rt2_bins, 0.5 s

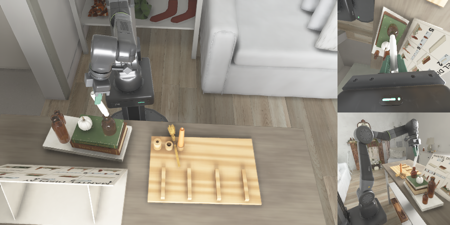R 508 -97 326, 5 -24 -97, 98 21 0, 18. Base. Camera 1216 51 1204, -57 9 -81, 12 99 2

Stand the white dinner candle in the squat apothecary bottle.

0 128 129 128 128 128 128 233 128 128 128
